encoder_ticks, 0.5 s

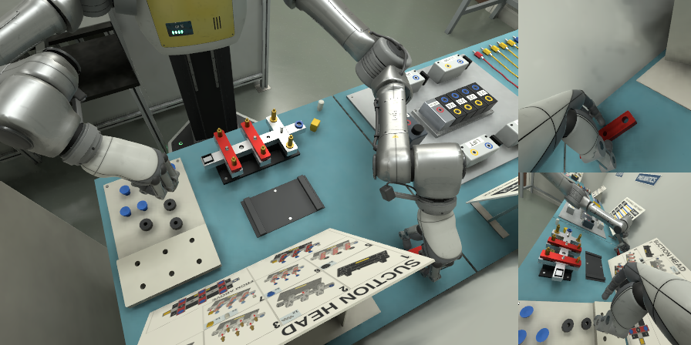R joints 66 61 -44 115 96 -70 -4, 607 -145 153, 0 0 -100, 34 94 0, 18, tips 15 27 134, 17 75 135, 7 47 80, -11 44 71. L joints 57 44 -42 72 44 -67 37, 836 342 7, 0 0 -100, -100 -8 0, 17, tips 16 -27 122, 18 -73 124, 7 -47 80, -11 -43 71. Torso joints 630. Base. Camera 911 -21 642, -50 13 -86, 25 97 0
2803,2745,1545,3360,3136,1250,2005,18,15,27,134,17,75,135,7,47,80,-11,44,71,2692,2546,1572,2865,2554,1281,2469,17,16,-27,122,18,-73,124,7,-47,80,-11,-43,71,630,0,0,2048

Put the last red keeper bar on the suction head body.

2803,2744,1544,3359,3136,1249,2005,18,14,27,134,17,75,135,7,47,80,-11,43,71,2689,2542,1571,2857,2552,1288,2467,0,17,-39,119,20,-61,120,7,-47,76,-11,-43,68,630,0,0,2048
